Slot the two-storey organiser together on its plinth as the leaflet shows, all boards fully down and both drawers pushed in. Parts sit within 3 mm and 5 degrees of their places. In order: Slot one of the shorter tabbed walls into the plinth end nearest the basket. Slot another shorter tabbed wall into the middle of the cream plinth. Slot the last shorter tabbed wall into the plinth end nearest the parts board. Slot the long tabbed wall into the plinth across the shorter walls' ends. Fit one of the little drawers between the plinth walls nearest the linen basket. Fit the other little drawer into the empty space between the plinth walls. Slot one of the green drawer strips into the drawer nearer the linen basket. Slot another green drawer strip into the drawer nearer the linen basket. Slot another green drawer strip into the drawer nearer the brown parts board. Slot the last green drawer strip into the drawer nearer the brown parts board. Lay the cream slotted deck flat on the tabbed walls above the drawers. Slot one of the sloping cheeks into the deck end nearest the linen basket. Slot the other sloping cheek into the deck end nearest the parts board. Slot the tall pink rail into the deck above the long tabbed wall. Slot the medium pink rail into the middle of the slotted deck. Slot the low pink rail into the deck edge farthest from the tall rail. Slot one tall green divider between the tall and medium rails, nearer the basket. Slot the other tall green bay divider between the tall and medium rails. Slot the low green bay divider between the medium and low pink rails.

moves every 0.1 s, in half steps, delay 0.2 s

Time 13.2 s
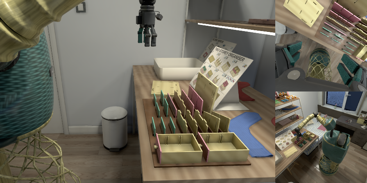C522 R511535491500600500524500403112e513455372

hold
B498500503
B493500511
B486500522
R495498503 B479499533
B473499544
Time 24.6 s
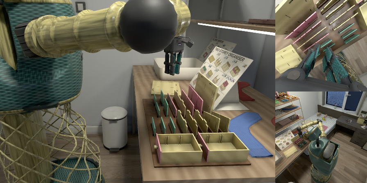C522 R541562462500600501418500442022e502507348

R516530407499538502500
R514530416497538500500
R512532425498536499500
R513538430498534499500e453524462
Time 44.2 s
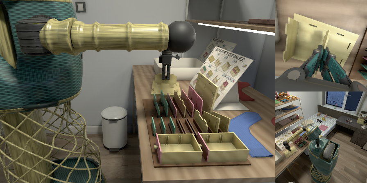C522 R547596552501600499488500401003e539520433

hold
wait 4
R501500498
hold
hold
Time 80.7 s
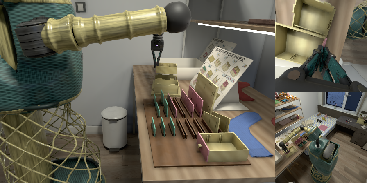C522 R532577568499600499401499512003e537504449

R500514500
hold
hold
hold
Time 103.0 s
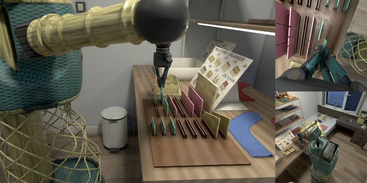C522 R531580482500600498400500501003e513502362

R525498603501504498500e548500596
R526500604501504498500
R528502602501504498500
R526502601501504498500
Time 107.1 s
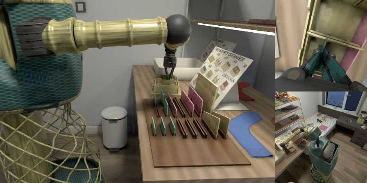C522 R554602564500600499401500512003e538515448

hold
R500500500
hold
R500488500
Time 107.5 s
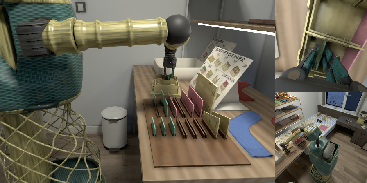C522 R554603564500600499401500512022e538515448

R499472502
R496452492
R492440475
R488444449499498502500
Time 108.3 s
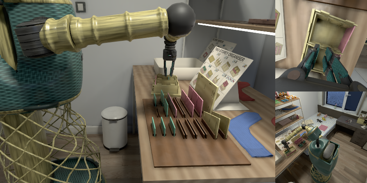C522 R549587547501600499401501510022e537505430

R473500393499496502500
R472502392499496502500
R473504390
R473504390499498502500e469504395
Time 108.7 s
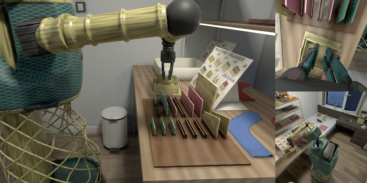C522 R543587524501600500400501507022e534502407

R473502390499496502500e463506393
R473502390499496502500e458504394
R473502390499496502500e452502397
R472504392e449506402
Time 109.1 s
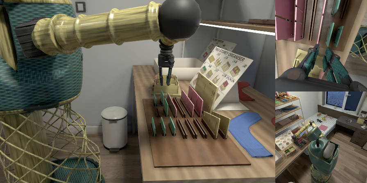C522 R538587503501600500400501505022e528503389

R473504393499498502500e443510402
R473504390499496502500e434510400
R473504390e427514400
R472502392499496502500e422518403
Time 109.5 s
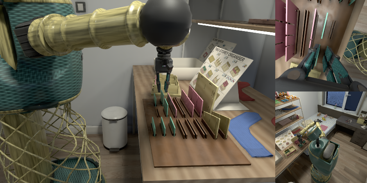C522 R532588479500600500400500503022e516504366

R473502393
R475504392497496500500
R473504390
R472506392499496502500
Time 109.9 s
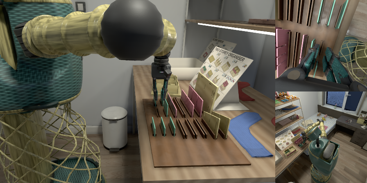C522 R526588456500600500400500500022e498507344

R473510393499496502500
R476518406497496500500
R481528428
R490532456
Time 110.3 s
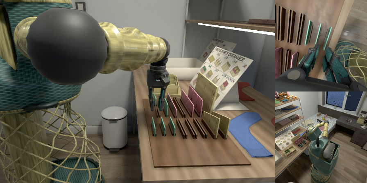C522 R519590430500600500400500496022e469514322

R497534482
R499526494500500500500
R500512500
Re500508500
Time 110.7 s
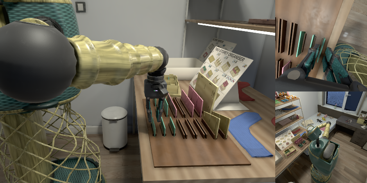C522 R517597424500600499400500496022e463517319

hold
hold
hold
R499512502
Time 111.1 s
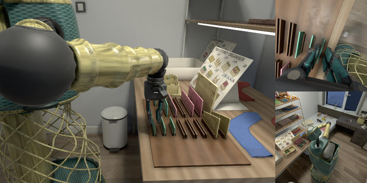C522 R517598424500600500400500496022e463518319

R499528502
R500532503
R502528501
R500516500
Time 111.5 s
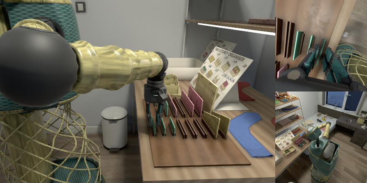C522 R517602424500600499400500496022e463519319

hold
hold
R499500502500500500478
hold
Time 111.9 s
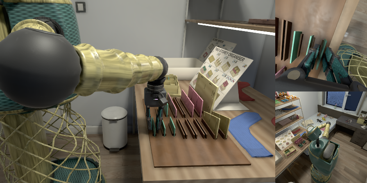C522 R517604424500600499400500496022e464519320

hold
hold
hold
hold
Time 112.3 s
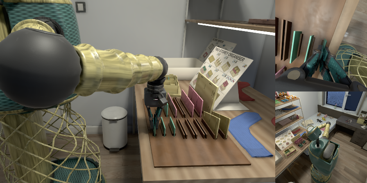C522 R517605424500600499400500496003e464519320

R500480500
R499460504
R502448523500502500500
R507446545
R513458573499502502500
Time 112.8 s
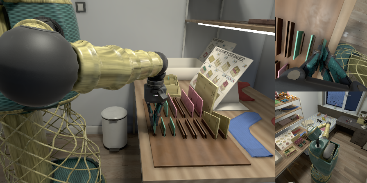C522 R517599425500600500400500496003e464518319

R516470595499504502500e602470565
R517478606500504500500e606476573
R515486608501504498500
R515488608
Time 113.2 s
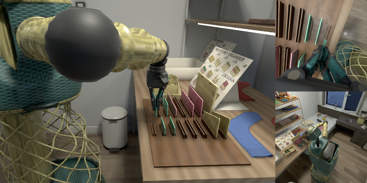C522 R521590445499600499400499499003e485511333

R517488609500504500500
R517490609
R518492608503502500500e575486592
R517490606503504500500e568492591
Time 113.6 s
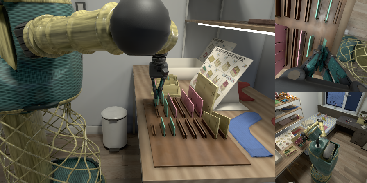C522 R525588468499600498400499502003e506504353

R517490606e564492599
R518490608501504498500e559490602
R517492606e552490601
R517490606501502498500e546492602
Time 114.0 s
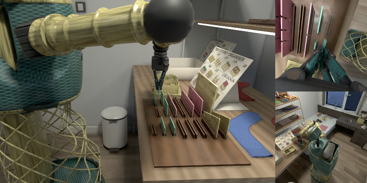C522 R529586492499600499400499505003e521502375

R517490606501504498500e541494602
R517490606e535496603
R517490606501502498500
R517490606501504498500
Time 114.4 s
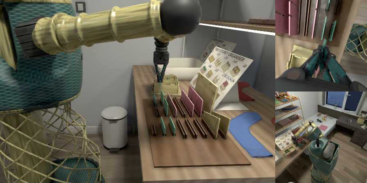C522 R533584513500600498400500507003e529501393

R518490605
R520492606500502500500e516504601
R518492608502504501500e512508600
R518494605501504498500e506504600
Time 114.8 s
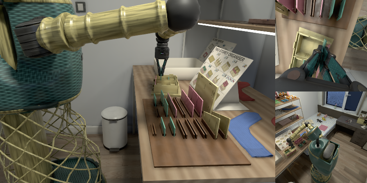C522 R537582536500600498400500509003e535499416

R516498601501504498500e503508595
R513508585
R514516563501502498500
R509522530
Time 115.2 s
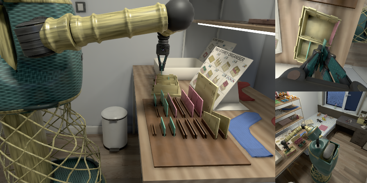C522 R541582561499600498401499512003e537502444

R502528507
R501530498
R501526498
R500516500
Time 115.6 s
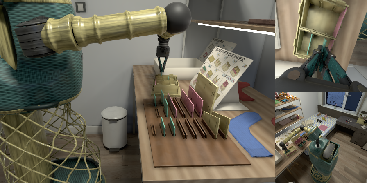C522 R542588565500600499401500512003e537505448

hold
hold
hold
hold
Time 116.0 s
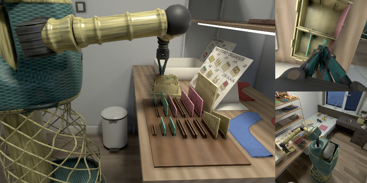C522 R542590565500600499401500512003e537506448

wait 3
R500506500501500498500
R501512498
R500514497
R500516500
R499524502
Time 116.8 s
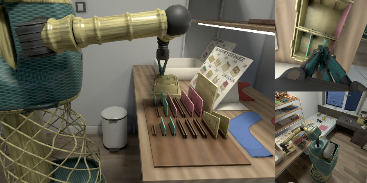C522 R542591565500600499401500512003e537506448

R500530500
R500536500
R499536502
R499528502501500498500
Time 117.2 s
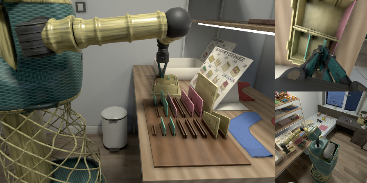C522 R542596565500600499401500512003e538509449

R499518502
R500508500
R500502500
hold
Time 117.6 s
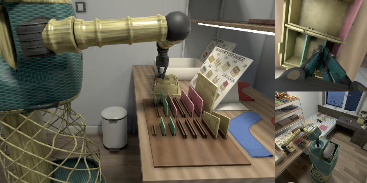C522 R542602565501600500401501512003e538512449

hold
R500500500500500500516
hold
hold
hold
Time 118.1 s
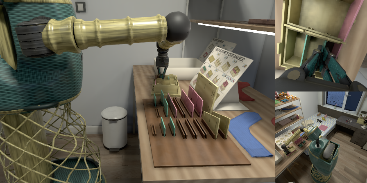C522 R542602565501600499401501512007e538512449

R500490500
R500472500
R498452496e499480492
R496434486500498500500e499470476
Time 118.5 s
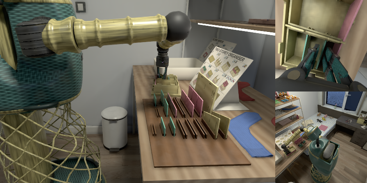C522 R542600565501600500401501512022e538511449

R494436459
R492456424499496502500
R491476400
R490492392500496500500
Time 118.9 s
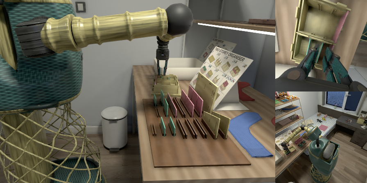C522 R541588559501600500401501511022e537505443

R490500389e490494392
R490504389499498502500e487504392
R490504389497496503500e482500395
R488504387e476500396
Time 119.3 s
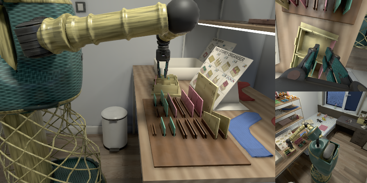C522 R539586535501600500400501508022e536502421

R487504389497498500500e472504392
R490504389497496500500
R490504389499496502500
R490502389
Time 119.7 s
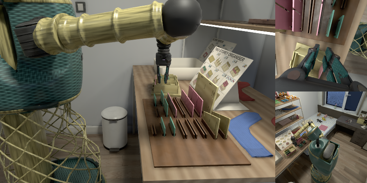C522 R536587508501600499400501505022e529502391

R490502389499498502500
R489502390499496502500e442512397
R489504390497496500500e436514394
R490502389497496500500e431514401
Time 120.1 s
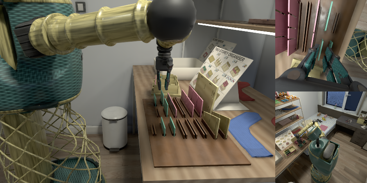C522 R533588484500600500400500503022e517503367

R490500389499496502500
R489502390
R489504390499498502500
R491502390497496500500
